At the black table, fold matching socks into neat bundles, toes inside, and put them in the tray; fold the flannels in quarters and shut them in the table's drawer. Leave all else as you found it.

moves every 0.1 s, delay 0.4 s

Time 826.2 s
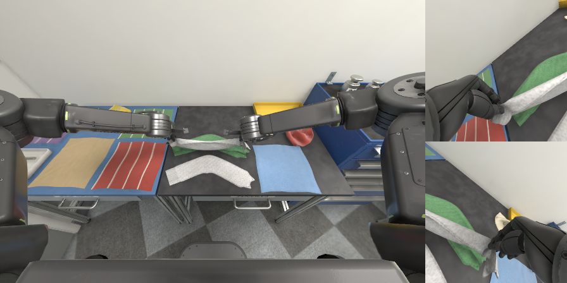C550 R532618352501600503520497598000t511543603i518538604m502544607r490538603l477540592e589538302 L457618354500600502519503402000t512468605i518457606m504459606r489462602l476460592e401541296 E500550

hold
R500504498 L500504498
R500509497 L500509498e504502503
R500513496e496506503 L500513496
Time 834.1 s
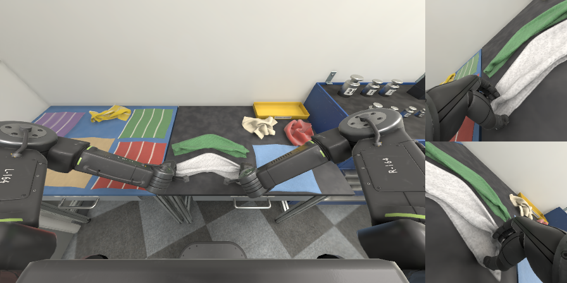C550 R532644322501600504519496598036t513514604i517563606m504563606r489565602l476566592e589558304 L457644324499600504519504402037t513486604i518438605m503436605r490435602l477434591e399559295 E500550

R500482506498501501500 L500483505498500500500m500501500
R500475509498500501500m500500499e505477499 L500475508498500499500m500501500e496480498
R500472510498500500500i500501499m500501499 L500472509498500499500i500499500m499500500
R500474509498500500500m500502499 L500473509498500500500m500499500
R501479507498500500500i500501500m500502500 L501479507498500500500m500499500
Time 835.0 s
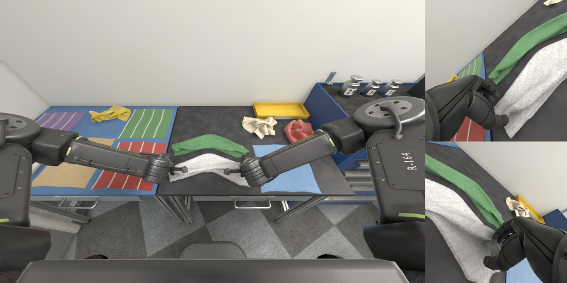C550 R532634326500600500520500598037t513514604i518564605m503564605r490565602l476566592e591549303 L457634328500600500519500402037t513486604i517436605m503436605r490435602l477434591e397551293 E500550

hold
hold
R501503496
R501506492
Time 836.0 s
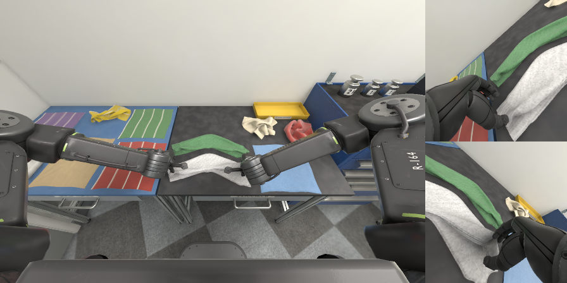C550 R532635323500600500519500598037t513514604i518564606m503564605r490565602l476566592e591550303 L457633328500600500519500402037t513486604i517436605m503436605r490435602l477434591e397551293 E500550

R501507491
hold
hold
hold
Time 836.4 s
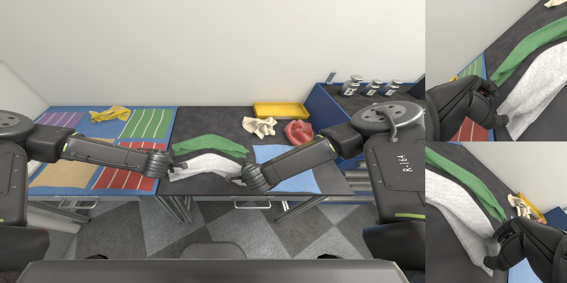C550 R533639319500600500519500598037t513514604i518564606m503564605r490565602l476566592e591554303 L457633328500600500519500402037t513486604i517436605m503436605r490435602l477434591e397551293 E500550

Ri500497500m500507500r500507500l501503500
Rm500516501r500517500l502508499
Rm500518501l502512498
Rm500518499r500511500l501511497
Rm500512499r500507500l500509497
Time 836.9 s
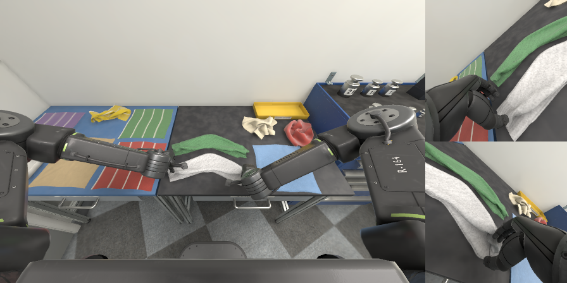C550 R533641317500600500519500598038t513514604i517564606m503566605r489566602l477567592e591555303 L457633328500600500519500402037t513486604i517436605m503436605r490435602l477434591e397551293 E500550

Rr500506500l499507497
Rr500506500
Rr500505500l499503499
hold
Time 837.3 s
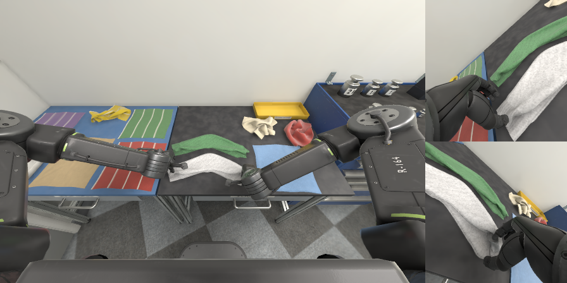C550 R533641317500600500519500598046t513514604i517561606m503585606r489582602l478579589e591555303 L457633328500600500519500402037t513486604i517436605m503436605r490435602l477434591e397551293 E500550

Rl500501500
Rl499502499
Rl499503499
hold
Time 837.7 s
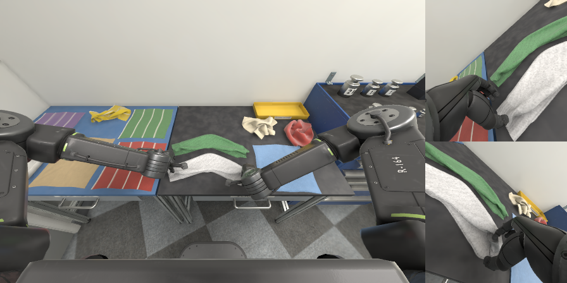C550 R533641317500600500519500598049t513514604i517561606m503590605r489590602l476587586e591555303 L457633328500600500519500402037t513486604i517436605m503436605r490435602l477434591e397551293 E500550

hold
R500494502
R501489505
R501482508
R501479509
R501479510
R501481509
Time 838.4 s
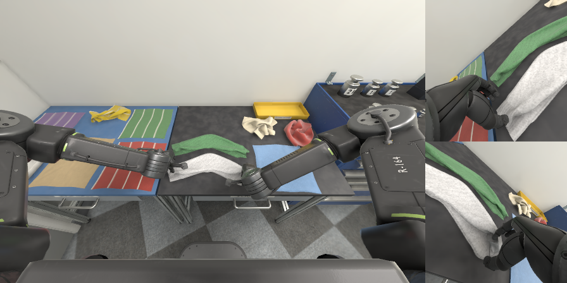C550 R533639318500600500519500598049t513514604i517561606m503590605r489590602l476587586e591554303 L457633328500600500519500402037t513486604i517436605m503436605r490435602l477434591e397551293 E500550

hold
R500493502
hold
hold
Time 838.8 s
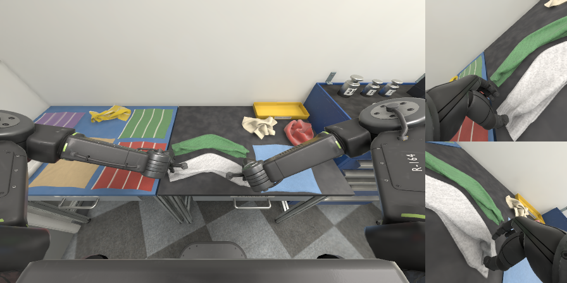C550 R534632321500600500519500598049t513514604i517561606m503590605r489590602l476587586e593549302 L457633328500600500519500402037t513486604i517436605m503436605r490435602l477434591e397551293 E500550

hold
hold
Lt500502501i500496501m500499500r500501500
Lt500510501i501488501m501492501r500511496l501505500
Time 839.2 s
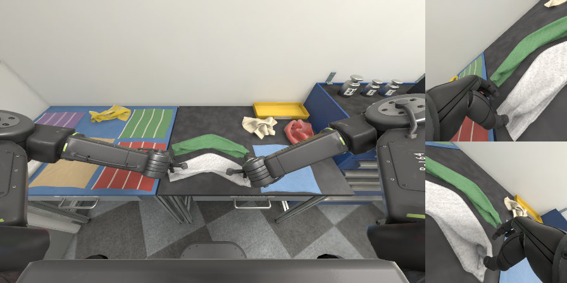C550 R533631322500600500519500598049t513514604i517561606m503590605r489590602l476587586e593548301 L457633328500600500519500402037t513486604i517436605m503436605r490435602l477434591e397551293 E500550

Lt500518500i502483500m501483501r501527480l504522493
Lt500521498i502480498m502478500r502530463l506533475
Lt500516498m501482499r501518460l504527463
Li501492498r501506474l502512469
Lr500500489
Lr500499497
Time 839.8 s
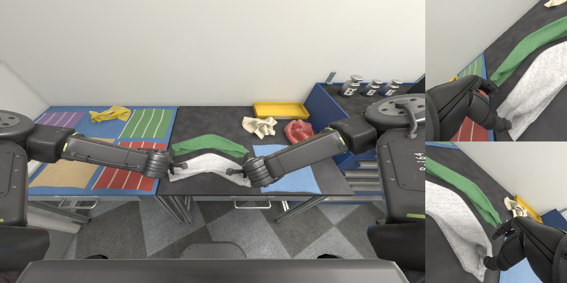C550 R533631322500600500519500598049t513514604i517561606m503590605r489590602l476587586e593548301 L457633328500600500519500402076t512505604i519416605m505417606r491465574l482463576e397551293 E500550

Lr500500499l501500498
R502499500t500497500i500506500m500497500r500497500l500497501 L502499499t500498501i500506502m500503500r500500499l500499497
R509495501500499500500m500491500r500491500l501493503 L510497499500502500500t500492501i500512501m500508499
R517490504500497500500m500488500r500488500l501490505 L521495499500504501500t500488501i500514501m500512500
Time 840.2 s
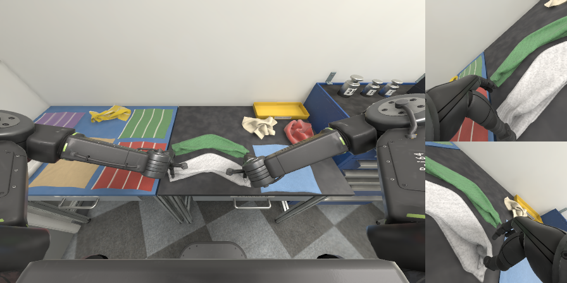C550 R533631322500600500519500598049t513514604i517561606m503590605r489590602l476587586e593548301 L457633328500600500519500402081t512510603i520411604m505410606r491466556l482468553e397551293 E500550

R526485506500496500500m500488500r500488500l500488503 L533493499500506502500t500488501m500512500e525496519
R532482508500495500500m500488500r500488500l499495501 L541492499500507502500m500506500e533497523
R537480508500494500500m500499500r500490500l500496500e541489462 L546493499500508502500m500505500e539497526
R540478509500493500500t500508499i500496499m500501500l500498500e546497453 L550493499500508502500t500504499i500503500e542499525
R543478511500493500500t500499500i500501500m500498500r500499500e547507446 L553495499500509502500t501488500i499510500m500511499r500499498l500500498e548498525
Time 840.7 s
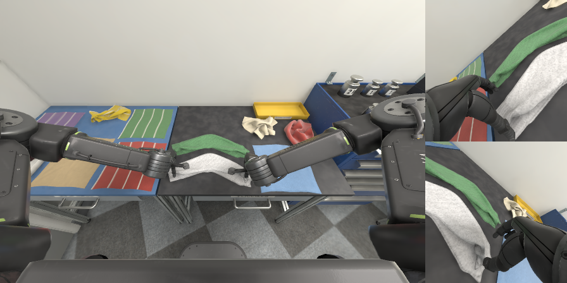C550 R538629323500600500517500599048t513512604i518567606m503578605r489578602l477575591e598545298 L463632328499600500515500401064t512500605i520425605m505422605r491467555l482467550e401550296 E500550

R546478512500492500500i500501500m500495500r500499500e544512442 L557495498500510502500t500498499i499500500m501501500r500499500l501500500e556492523
R549480514501492500500e539516440 L559497498500511502500t500490500i500504500m500505500r500500499l500500499e561489521
R551481514501492500500t500499500e531516442 L560498498500511503500t500504499i501495500m500495501r500500501l500500501e566482518
R552483514501492500500t500499500m500497500e525514447 L560500497500510503500e564487513
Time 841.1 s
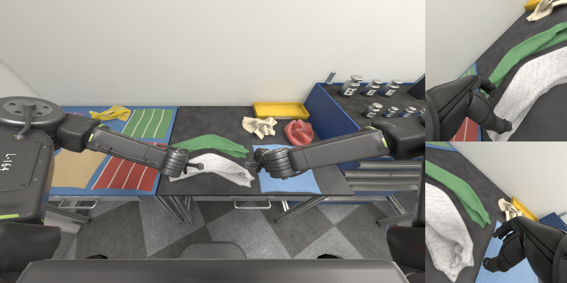C550 R550622326500600500510500600042t513515604i517565605m503575605r489569602l477570592e612543284 L478630328496600500506500400055t513496605i520429605m505428605r491466555l482467550e414549304 E500550

R552485514501492500500 L559501497501509503500m500496500e563496508
R552487514500492500500 L558505495501509502500t500503500e558506504
R551488515500492500500 L557508493502508502500e554514501
R548489515501492500500e506501477 L554511491502508502500e545526499
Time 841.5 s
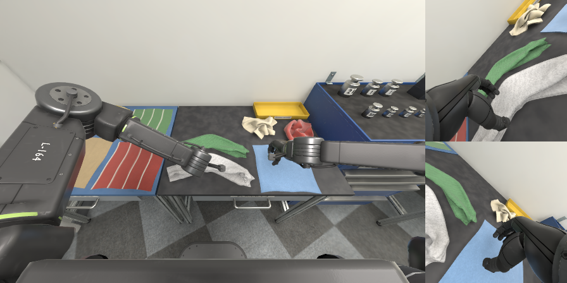C550 R566616331500600500501500600045t513511604i518567605m503570605r489568602l477570592e624548265 L497629328493600500494500400052t513492605i520428606m505428606r491466555l482467550e434545311 E500550

R546491514501492499500 L551513490502507502500e538539497
R543492513501493499500 L547515490501507502500e530545495
R540494512500494499500 L542516490501506501500e527548492
R536495511500495499500 L537516491501506501500e524545490
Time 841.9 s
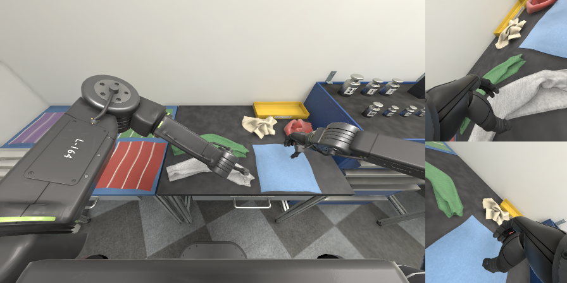C550 R581612336499600499493501600044t513511604i518567605m503568605r489568602l477570592e627550253 L514630327490599502486500401056t513495605i520427605m505426605r491466555l482467550e452547312 E500550

R531496510501495499500 L532513492502505501500e519536490
R520497506 L521509494e514525492
hold
R503498500500500500500
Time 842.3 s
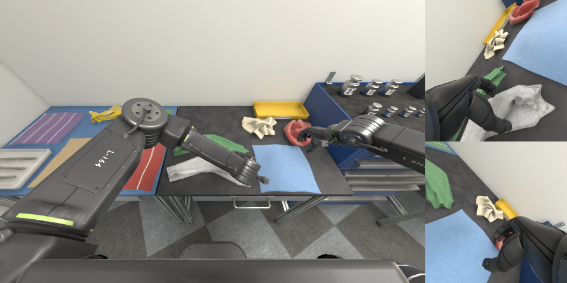C550 R596611341500600500484500599044t513511604i518567605m503568605r489568602l477570592e628550250 L531637324487599504478501402056t513495605i520427605m505426605r491466555l482467550e462562310 E500550

L499500499
R499499499
hold
hold
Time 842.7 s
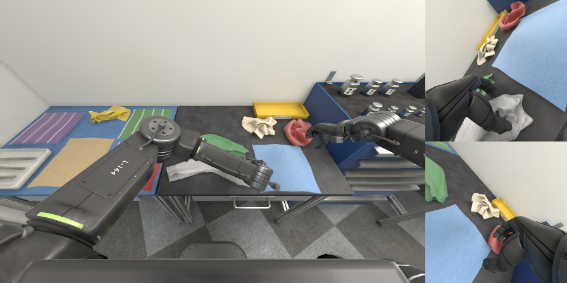C550 R601610343500600500481500598044t513511604i518567605m503568605r489568602l477570592e628550250 L536639322486599505475502403056t513495605i520427605m505426605r491466555l482467550e465568308 E500550

hold
R498499498 L498499499
hold
hold
R498499499
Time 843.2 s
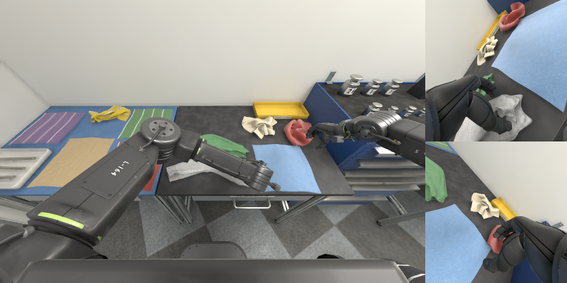C550 R602610343500600500482500598044t513511604i518567605m503568605r489568602l477570592e628550250 L536639323487599505475502403056t513495605i520427605m505426605r491466555l482467550e465568308 E500550

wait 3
L498503500500500499500
L497507500499500497500e494510499
L497512500499500496500e491518497
L496514500499500495500e489519497
L496514500500500496500e489520496
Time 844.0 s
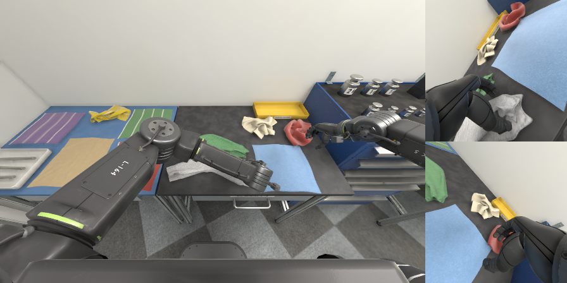C550 R601610343500600500482500598044t513511604i518567605m503568605r489568602l477570592e628550250 L536639323487599505475502403056t513495605i520427605m505426605r491466555l482467550e465568308 E500550

L496513500500500496500e490518496
L497509500e493513497
hold
hold
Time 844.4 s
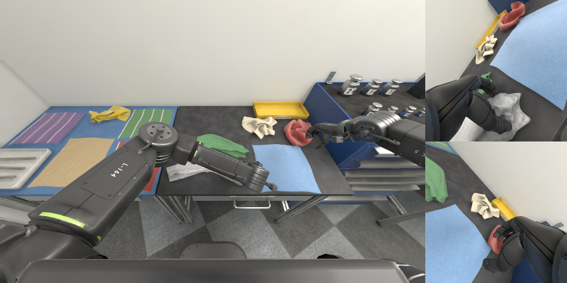C550 R601610343500600500482500598044t513511604i518567605m503568605r489568602l477570592e628550250 L535643323491599504475502403056t513495605i520427605m505426605r491466555l482467550e462574307 E500550

Lt500499500
Li500499500
hold
Lt500495500i500504500m500505500
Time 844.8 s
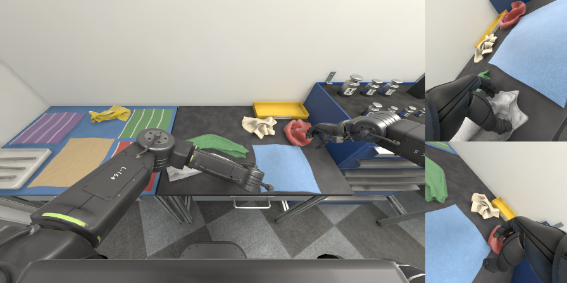C550 R601610343500600500482500598044t513511604i518567605m503568605r489568602l477570592e628550250 L535645323494600504475502403057t513496605i520427605m505426605r491466555l482467550e460577307 E500550

hold
hold
Lt500495500i500505500m500505500
Lt500495500i500505500m500505500
Lt500495500i500505500m500505500
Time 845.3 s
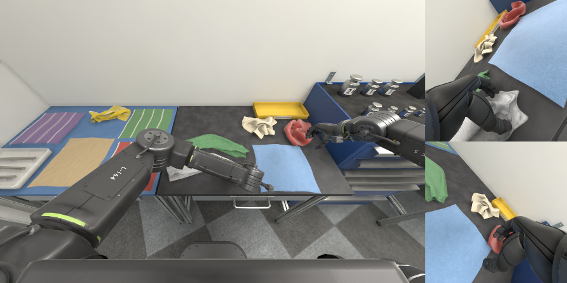C550 R601610343500600500482500598044t513511604i518567605m503568605r489568602l477570592e628550251 L535645323494600504475502403052t513495604i520430605m505430605r491466555l482467550e460577307 E500550

Lt500494500i500505500m500505500
Li500506500m500505500
Lt501494500m500505500
Li500506500m500505500
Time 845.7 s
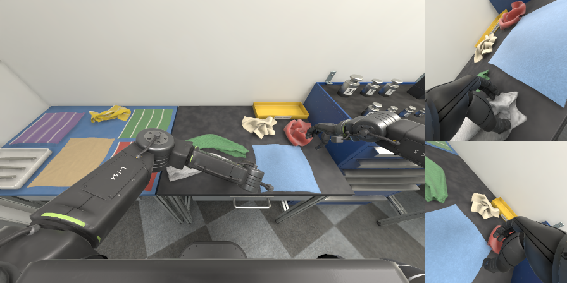C550 R601610343500600500482500598044t513511604i518567605m503568605r489568602l477570592e628550251 L535645323494600504475502403046t512493604i520435605m505435605r491466555l482467550e460577307 E500550

Lt501494500i500506500m500504500
Li500506500m500504500
Lt501495500i500506500m500504500
Lt501494500i500506500m500504500
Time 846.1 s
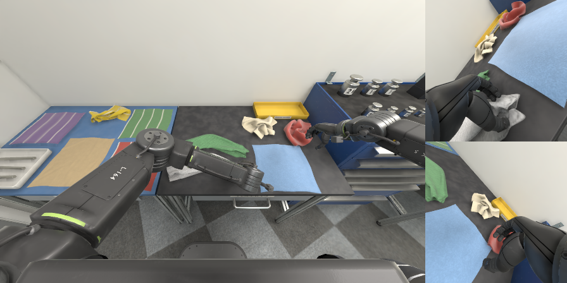C550 R601610343500600500482500598044t513511604i518567605m503568605r489568602l477570592e628550250 L535645323494600504475502403036t512490604i520441606m505441605r491466555l482467550e460577307 E500550

Li500506499m500504500
Lt501495500i500506499m500504500
Lt501495500i500505500m500504500
Lt501494500i500504500m500504500
